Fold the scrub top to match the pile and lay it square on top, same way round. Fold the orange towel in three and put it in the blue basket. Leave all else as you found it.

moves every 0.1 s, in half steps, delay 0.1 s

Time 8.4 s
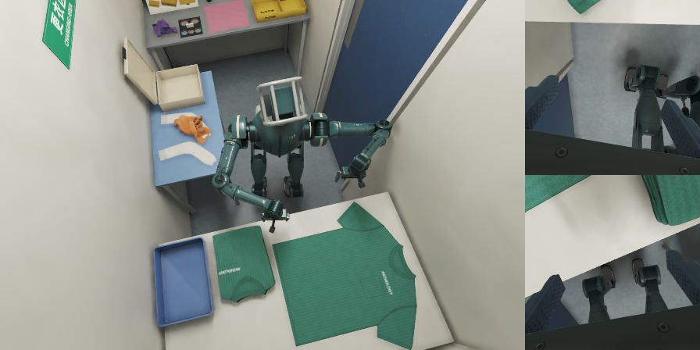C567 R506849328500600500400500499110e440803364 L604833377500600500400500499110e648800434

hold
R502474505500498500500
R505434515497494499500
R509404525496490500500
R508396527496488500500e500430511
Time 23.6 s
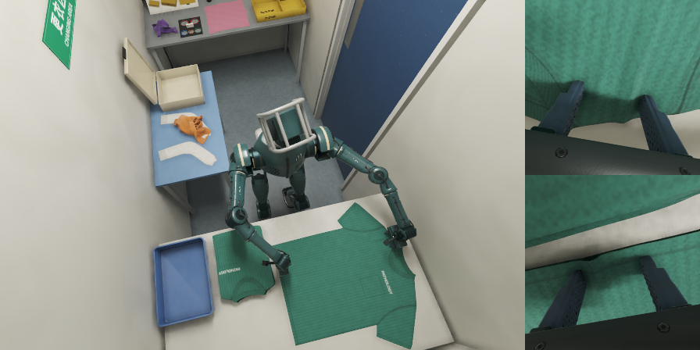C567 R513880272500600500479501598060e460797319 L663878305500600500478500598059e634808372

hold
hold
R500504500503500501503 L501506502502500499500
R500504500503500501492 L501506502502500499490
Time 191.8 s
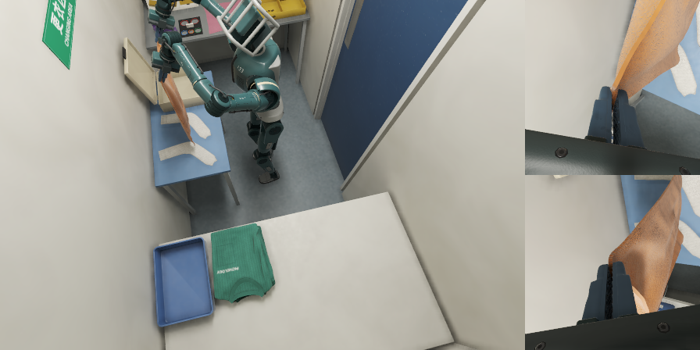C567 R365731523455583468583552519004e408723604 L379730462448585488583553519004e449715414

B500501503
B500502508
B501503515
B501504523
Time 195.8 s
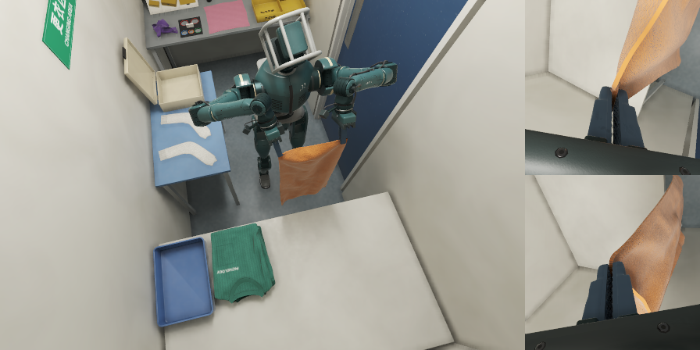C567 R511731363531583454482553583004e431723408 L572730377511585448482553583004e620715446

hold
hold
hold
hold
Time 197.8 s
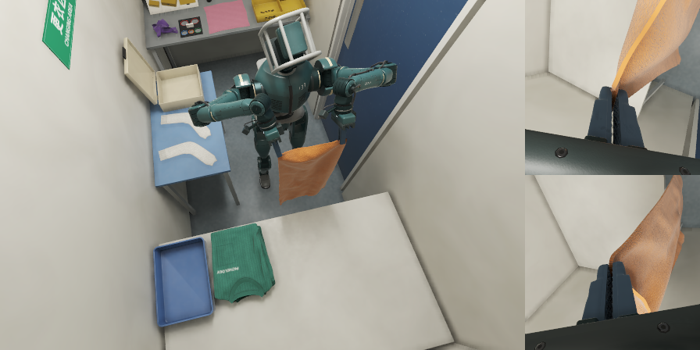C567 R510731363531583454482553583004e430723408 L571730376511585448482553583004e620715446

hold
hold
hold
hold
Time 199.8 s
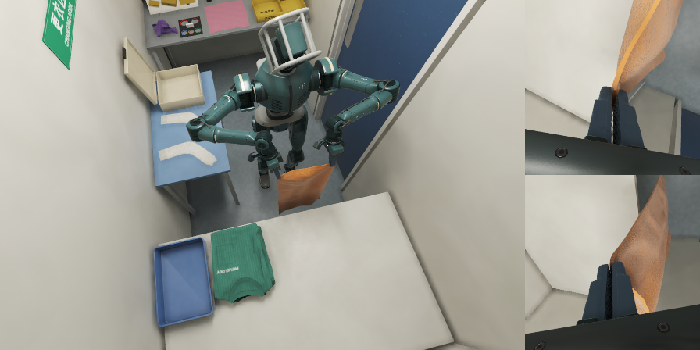C567 R511784362529589464481542589004e423745403 L572784376509590458480543588004e630735440

R502596490510500502500 L502596490512500501500e498542481
R501596488510500502500 L502596490511500504500e493544479
R503596488510500502500 L503596488511500504500
R502594486510500502500 L505594487510500502500
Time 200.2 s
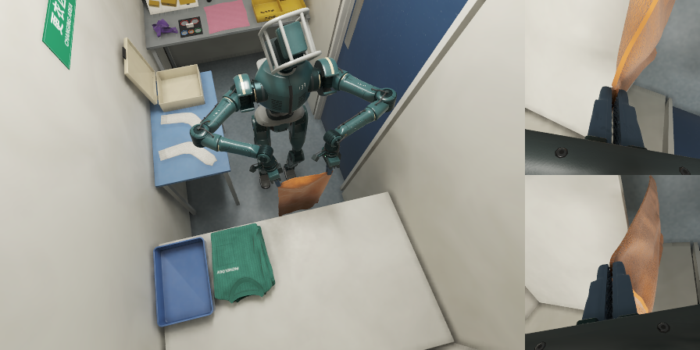C567 R511805360528592471480535591004e424752400 L573804374508594466479535591004e629744436

R502594484512500501500 L504594485510500502500
R503594481512500501500e524534485 L503594483510500502500
R503596481510500502500 L503596483511500504500
R506596478510498502500 L506596480510500502500e477548477
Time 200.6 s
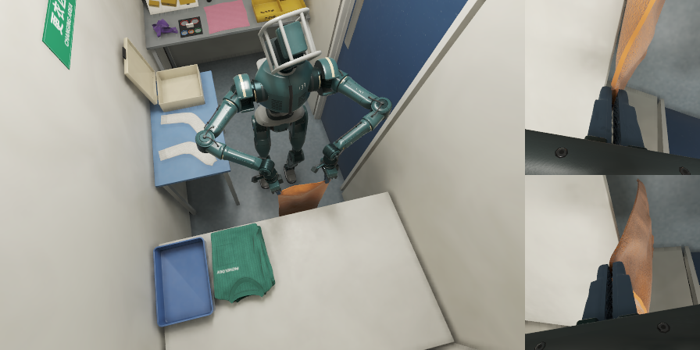C567 R511825356526594478479527594004e428760397 L574824370506596473479528594004e627755431

R506596473510500502500e521524493 L507596475510500502500e472548477
R506590469510500502500e542544486 L507590471510500502500e467548475
R506582464510500502500 L509584465510500502500
R510572454507500501500 L512572453
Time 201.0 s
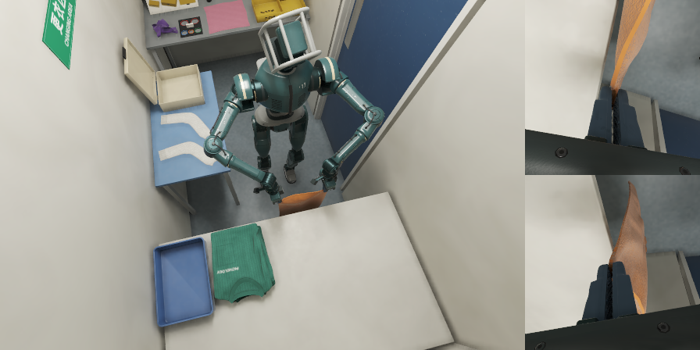C567 R512844351525596485479521595004e436768394 L575844365505598480478520595004e622765427

R513560440 L514562442503500501500
R517552429 L516552427
R520544421500500500500 L517544420
R514526443 L513526444
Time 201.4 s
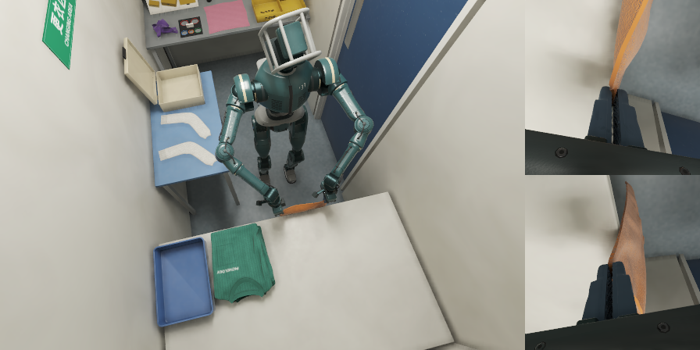C567 R515858339524596488478517596004e448778392 L578857353504599483478517596004e611776422

hold
hold
hold
hold
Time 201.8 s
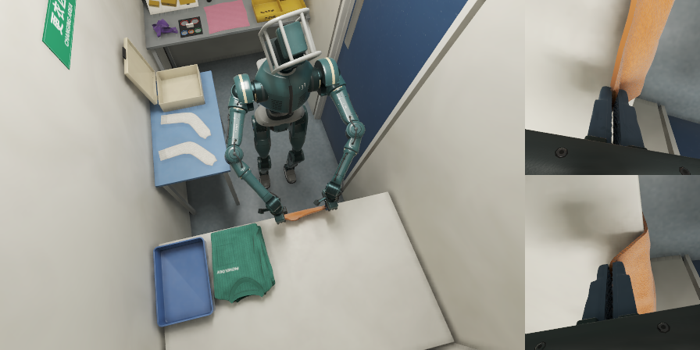C567 R517861332524596488478517596004e457782391 L579860346504598483479518596004e605780420

hold
R499500498 L500500500
hold
R499500498
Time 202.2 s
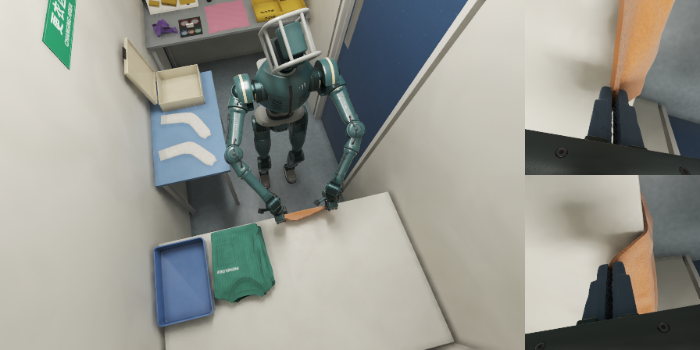C567 R517861332524596488478517596004e457782391 L580860346504598483478518596004e605780420

hold
hold
hold
hold
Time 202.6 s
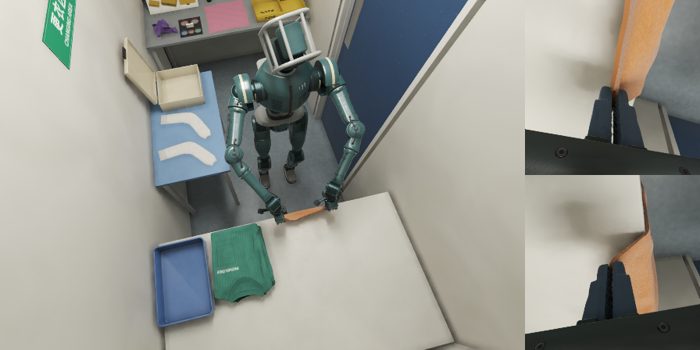C567 R516861331524596488478517596004e457782391 L580860346504598483478518596004e605780420

hold
hold
hold
hold
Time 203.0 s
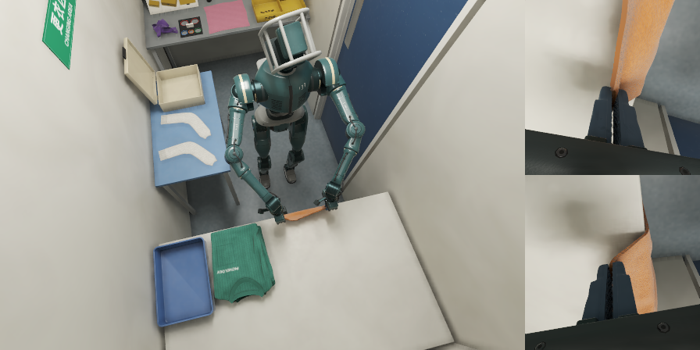C567 R516861332524596488478517596004e457782391 L580860346504598483478518596004e605780420

hold
hold
hold
hold
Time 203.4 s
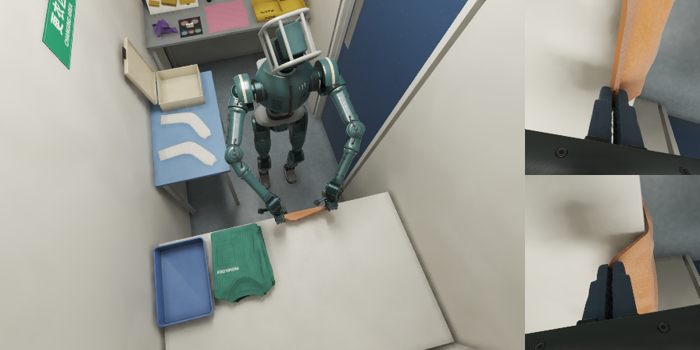C567 R516861332524596488478517596004e457782391 L580860346504598483478518596004e605780420

hold
hold
hold
hold
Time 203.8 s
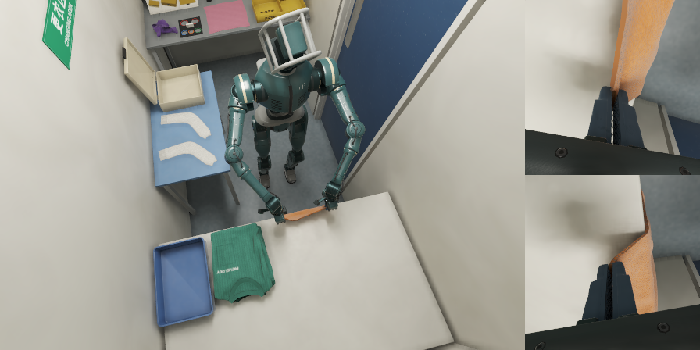C567 R516861332524596488478517596004e457782391 L580860346504598483478518596004e605780420

hold
hold
hold
hold
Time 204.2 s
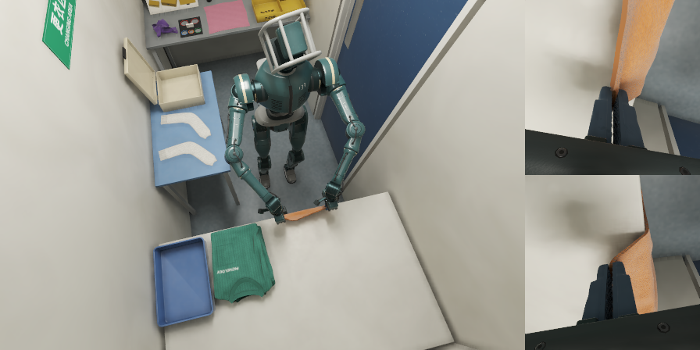C567 R516861332524596488478517596004e457782391 L580860346504598483478518596004e605780420

hold
hold
hold
hold
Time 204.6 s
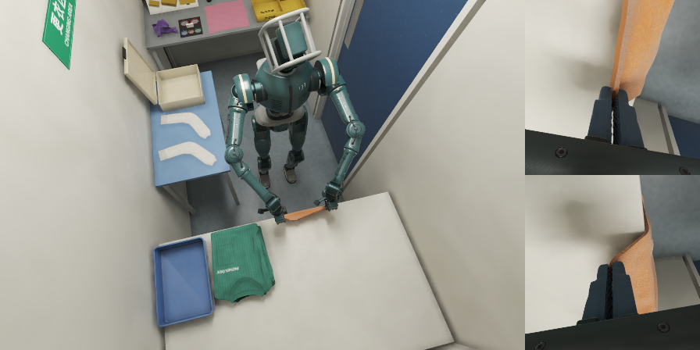C567 R516861332524596488478517596004e457782391 L580860346504598483478518596004e605780420

hold
hold
hold
hold
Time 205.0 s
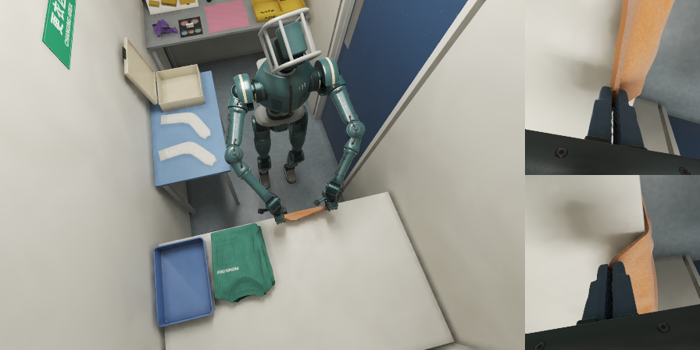C567 R516861332524596488478517596004e457782391 L580860346504598483478518596004e605780420

hold
hold
hold
hold
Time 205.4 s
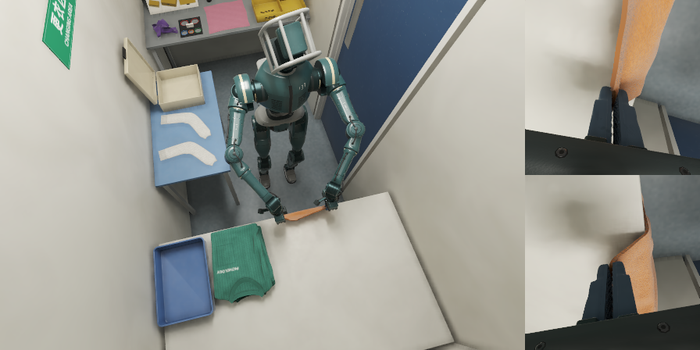C567 R516861332524596488478517596004e457782391 L580860346504598483478518596004e605780420

hold
hold
hold
hold
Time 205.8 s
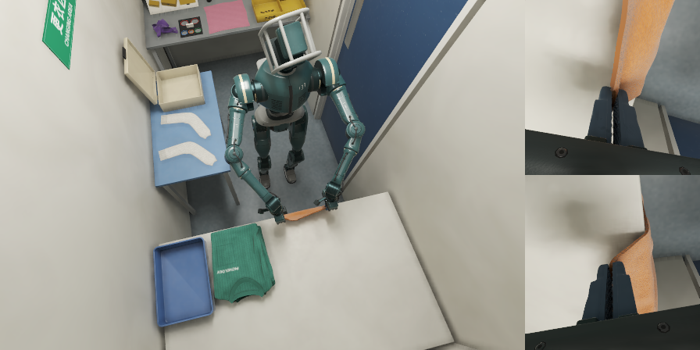C567 R516861332524596488478517596004e457782391 L580860346504598483478518596004e605780420

hold
hold
hold
hold
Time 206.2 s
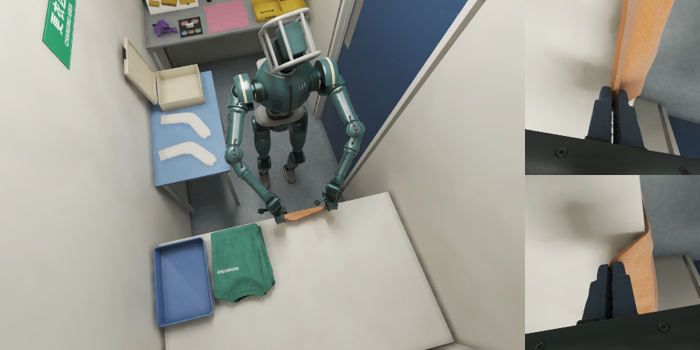C567 R516861332524596488478517596004e457782391 L580860346504598483478518596004e605780420

B501500500
B507500500
B517500500
B528500500
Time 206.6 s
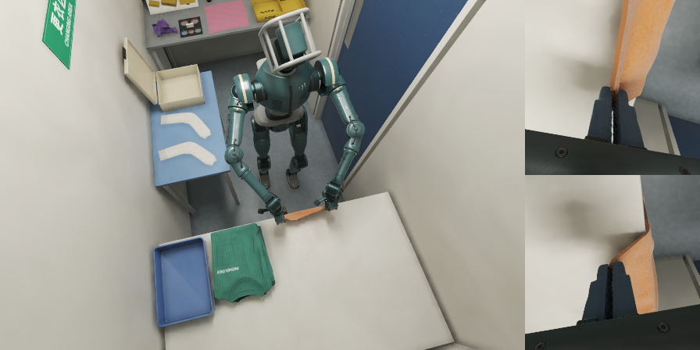C567 R517861331524596488478518596004e457782390 L580860345504598482478518596004e605780419

L501504497503500501500 B537500500
L501502497 B546500500
R500500500 B553500500
B560500500
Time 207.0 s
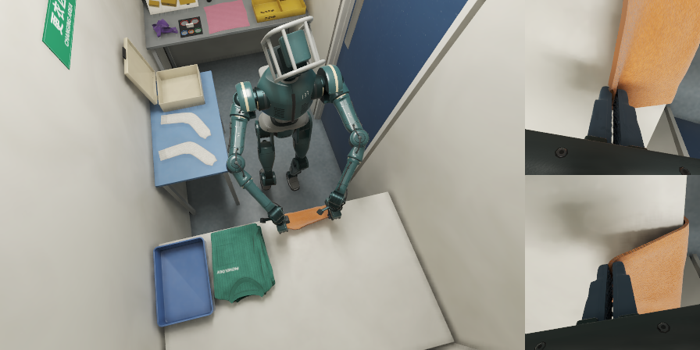C567 R520861317524596488478518596004e460782376 L583860331503598483478517596004e608780405

B565500500
B569500500
B571500500
B571500500
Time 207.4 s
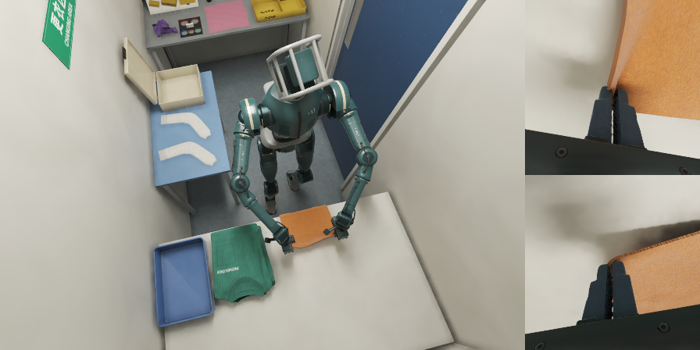C567 R525861291524596488478517596004e466782351 L589860305503599483478517596004e613780379

B570499500
B568499500
B565500500
B560500500
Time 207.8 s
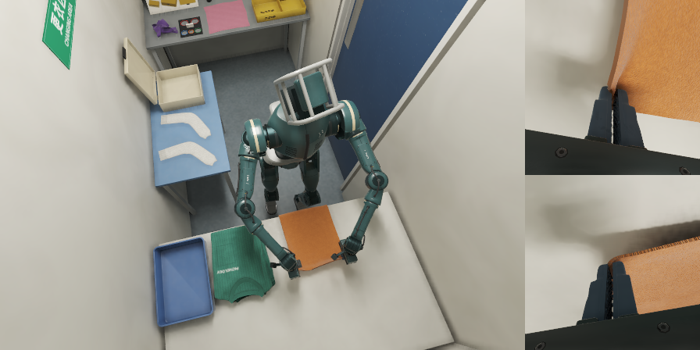C567 R532861262524596488478517596004e472782322 L595860276503599483478517596004e619780351

B553500500
B545500500
B536500499
B527500500
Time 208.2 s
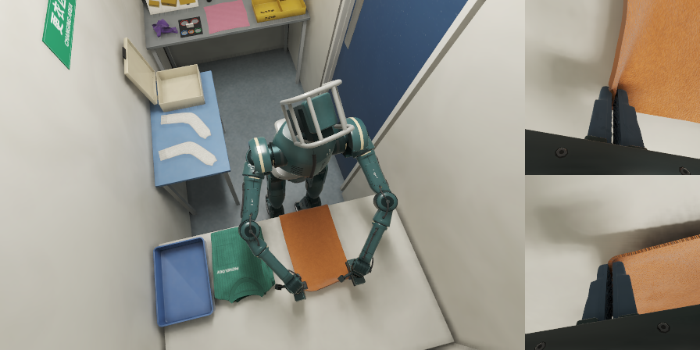C567 R537862240524596488478517596004e477782300 L600861254503599483478517596004e624780328

B517500500
B507500500
hold
hold
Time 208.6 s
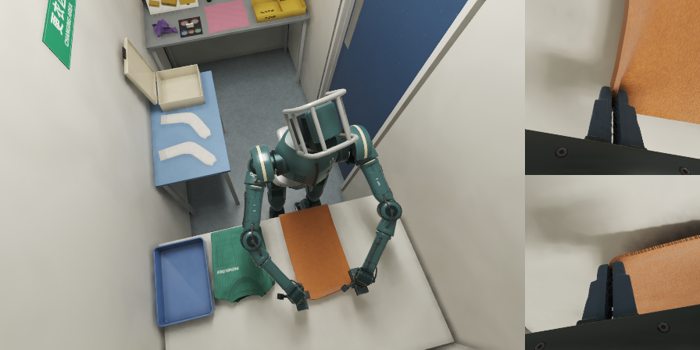C567 R538862232524596488478517596004e478782292 L601861246503599483479517596004e626780320

B501500500
hold
hold
hold
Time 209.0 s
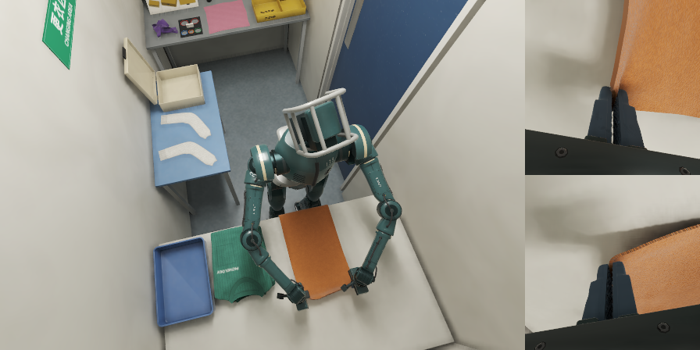C567 R538861232524596488478517596004e478782292 L601860246503598483479517596004e626780320

hold
hold
hold
hold
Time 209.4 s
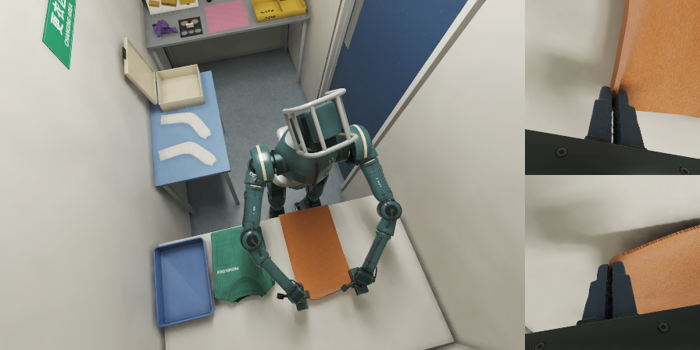C567 R538861232524596488478517596004e478782292 L601860246503599483479517596004e626780320

hold
R503476481497500499500 L505476482497500499500
R505454463493500499500 L510452463493500499500
R507438457490500498500 L511438456492500497500
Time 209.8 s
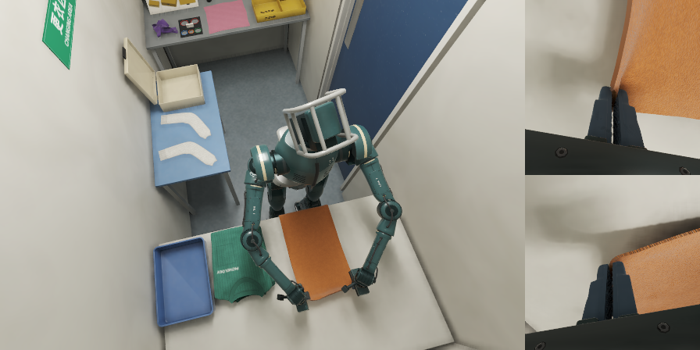C567 R538858230524596487479519596004e479781292 L602857244504598482479519596004e626779320

R508438464492500497500 L510438463492500497500
R505430467495500498500 L508430468
R504426474 L510426474
R502426479 L507428482
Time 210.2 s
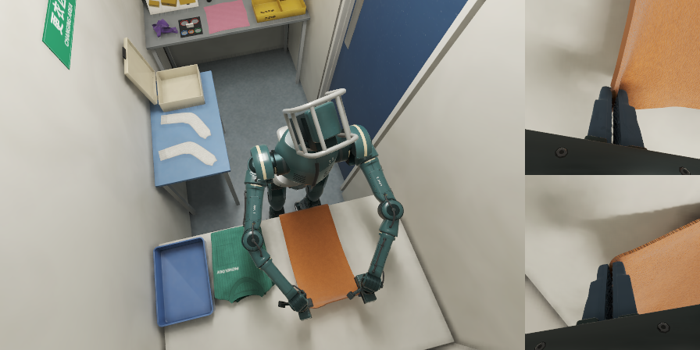C567 R540845222526595482479524595004e480776290 L604843236505597477479523595004e624774318

R501434488503500501500 L506436489503500501500
R498456505512500503500 L500456504512500501500
R494476522519500505500 L494474522519500505500
R491490539525500507500 L491488539524500505500e495488498
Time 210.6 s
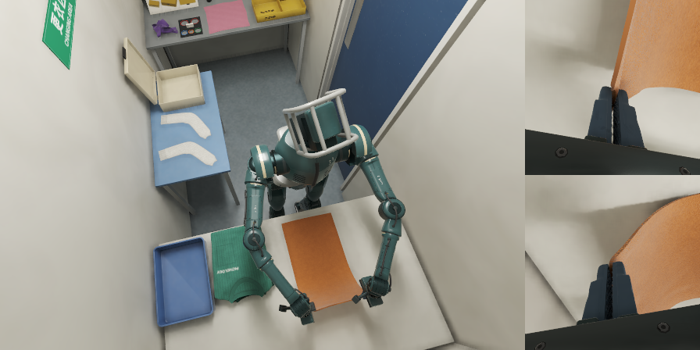C567 R539833221524596487479518596004e482769289 L604832236504598482479518596004e623768317

R490494551527500506500 L490494551527500506500e503488501
R489498555527500506500 L489500553528500505500
R488504551527500506500 L489506553529500507500
R489514549527500508500 L488512551529500507500
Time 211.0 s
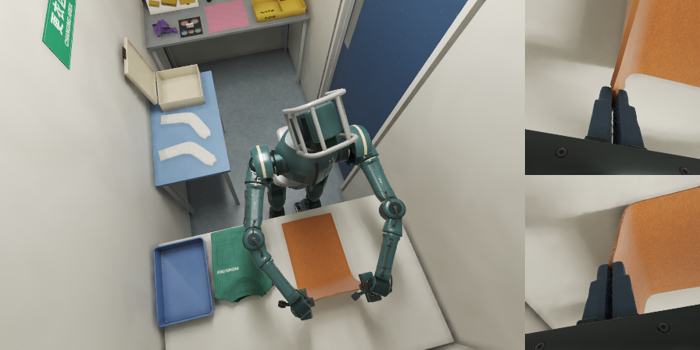C567 R537832231520598505478500598004e482768289 L602831246500600500478500598004e623766317

R491518548527500506500 L491518548527500506500
R492512532517500503500 L492514532517500503500
R497504512507500501500
hold
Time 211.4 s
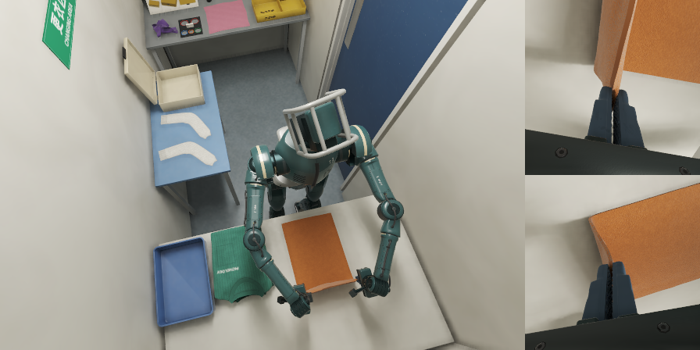C567 R535835239517597519479485597004e482770289 L600834254497599515479485596004e622769317

hold
hold
hold
hold
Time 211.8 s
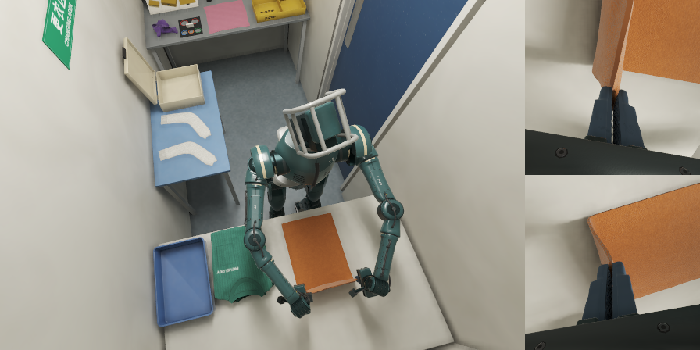C567 R536835239517597519479484596004e483770289 L600834254497599515479485596004e622769317

L501500502
hold
hold
hold
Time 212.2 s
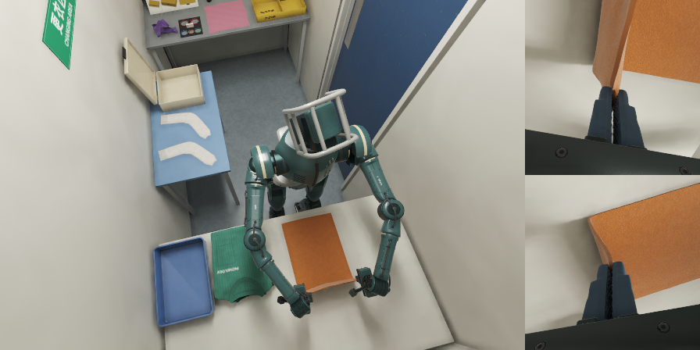C567 R536835239517597519479484596004e483770289 L600834254497599515479485596004e622769317

hold
hold
hold
hold
hold
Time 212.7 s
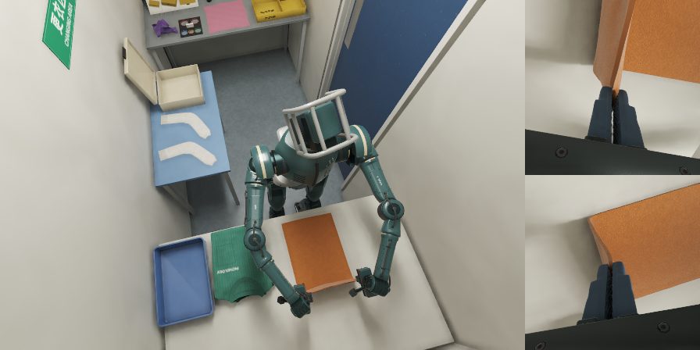C567 R536835239517597519479484596004e483770289 L601834254497599515479485596004e622769317

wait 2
R499502503498500501500 L499502503
R496506515490500498500 L498506516490500498500
R491512530481500495500 L497512532481500495500
R490516542476500495500 L495514544476500495500
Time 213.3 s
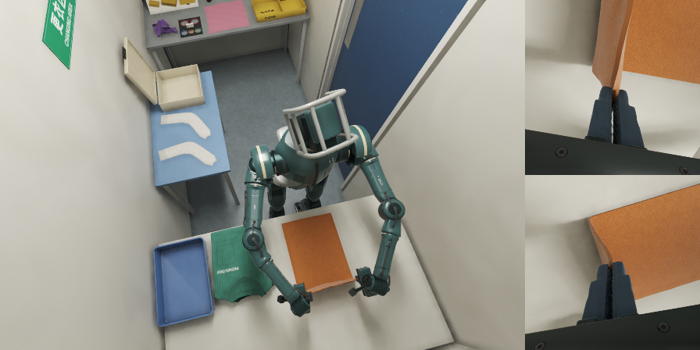C567 R535835240517597517479487597004e479770289 L600835255498599513478487597004e625769318

R492520545473500494500 L492518547476500495500e572486538
R489524544473500494500 L492522545474500496500
R489526544473500494500 L492526545473500494500
R489530544475500493500 L492528545475500493500
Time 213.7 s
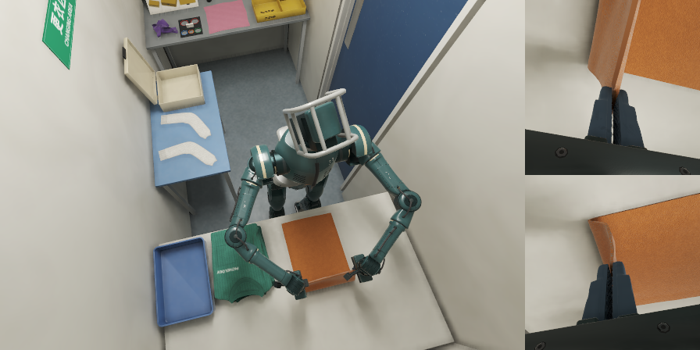C567 R533839249521598498479506597004e462769293 L599838264502600494478506597004e641766326

R491532543475500493500e454502520 L490530546476500495500
R489538544478500494500 L490536546479500496500
R489540544479500496500 L491542548479500496500
R487546545479500496500 L492546545478500494500
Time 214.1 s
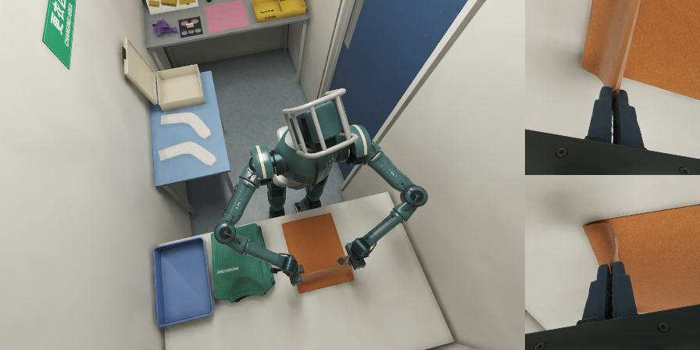C567 R531846258526595481479524595004e452770298 L597845273505597477479523595004e649767331

R488548542479500496500 L491548543478500494500
R489552540479500496500 L490550542481500495500
R491552535481500495500 L491550539481500495500
R492552532481500495500 L493552534481500495500e500538509
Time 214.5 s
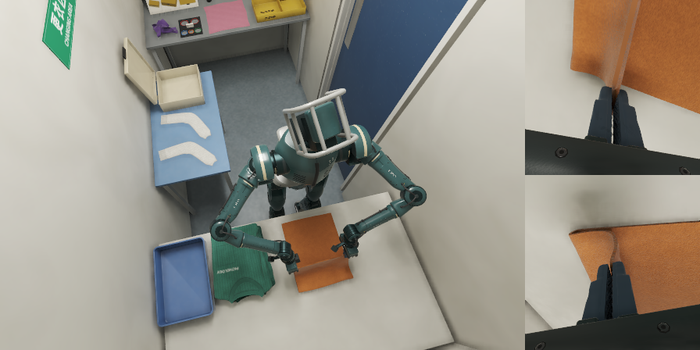C567 R529856268528590468480539590004e446777302 L595855282508593463480538590004e651774334

R492552527483500497500 L494554531483500497500
R494542522486500498500 L494542522486500498500
R496528511 L498528514
R498518505495500498500 L499518507495500498500
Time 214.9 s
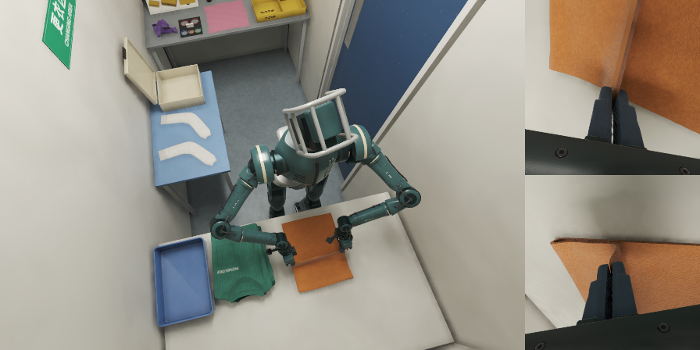C567 R528866274531585458481549585004e444785306 L594866289510587452481549585004e650782336

R498516505496500500500 L500516504495500498500
R499516507496500500500 L501516506495500498500
R511516510495498498500e494550531 L499516507496500500500
R508516508e482586567 L499516507496500500500
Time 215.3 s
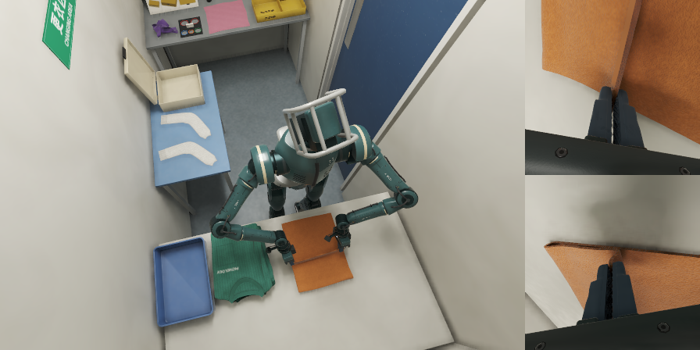C567 R528870275532583455481552583004e444789308 L594869290511585449481552583004e650785337

R489516505496502502500e477582576 L498514505496500500500
R482510499e485542546
Re494512516
L502500499499500498500
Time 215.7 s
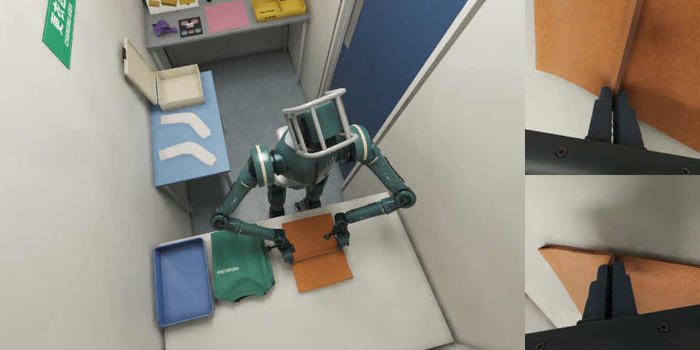C567 R527873277532582453482554582004e441802319 L593872291511584447482554582004e649788338

hold
L501500502
R499502503 L500502504500500500500
R498504510504500500500 L500506511503500501500
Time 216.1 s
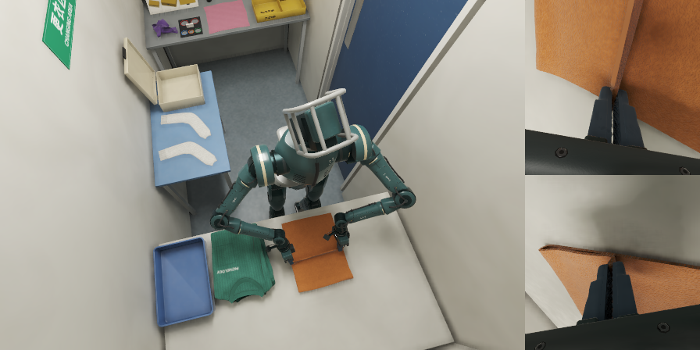C567 R527873276532582452482555582004e441803320 L593872291512584447482554582004e649788337

R496508515507500501500 L498508516507500501500
R495510518507500501500 L497510519507500501500
R496508515505500502511 L496508515505500502510
R496504511 L499504512
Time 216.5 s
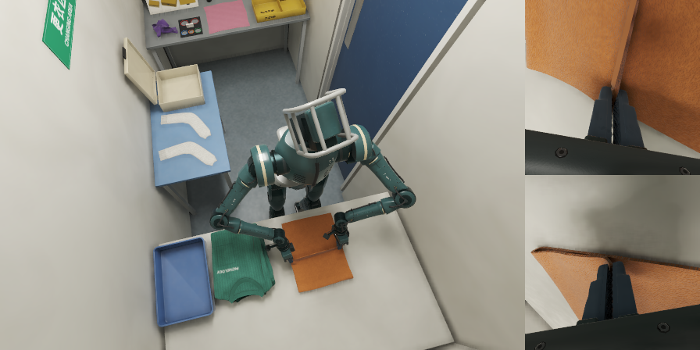C567 R527874279532584456481551584004e440803320 L593873294511586450482551584004e649788338

R499500507501500502520 L499500507502500499515
R501500506 L498498505
R501498508500500500506 L496496506500500500505
R498494510 L497494508
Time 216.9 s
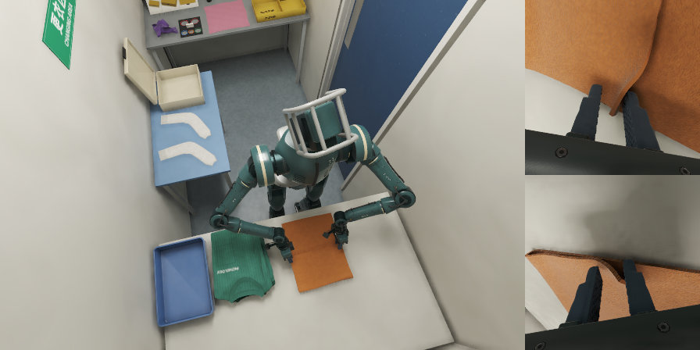C567 R526875281531585457481550584025e440803320 L592874296511587452481550585024e649789338

R497490512 L499492512
R498488514 L498490514
R499490512 L497490512
R498494505 L499494507
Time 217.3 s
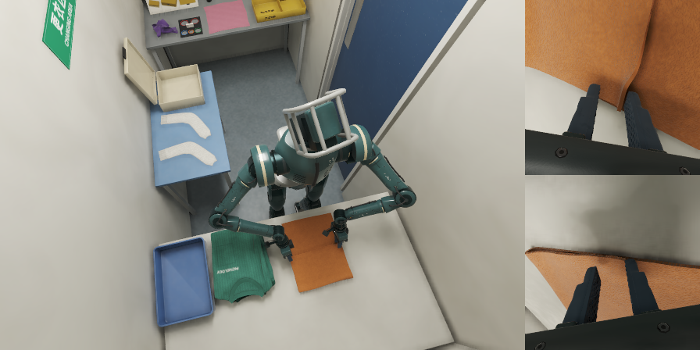C567 R526873283531585457481550584028e439802321 L592872298511587451481550585028e650788339

R499498503500500500503 L499498503500500500503
L500500500500500500503
R500500500
hold
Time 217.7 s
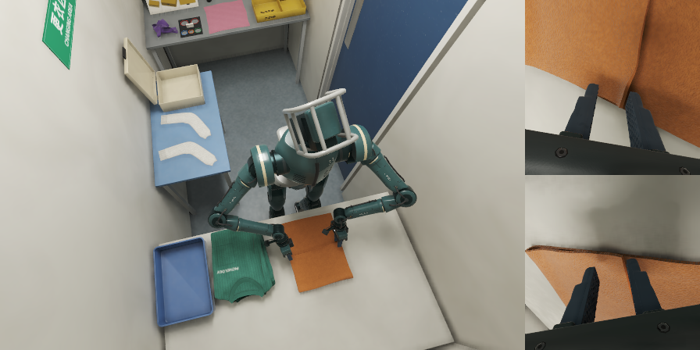C567 R526872284531585457481550584031e438802322 L592871299511587451481550585031e650788339

hold
R499482513511502504500 L499480513510500502500e507478495
R497464528519502509500 L497462528519500505500
R496460541523502512500 L495460539524500505500
R494470551522502514500 L493470549524500505500
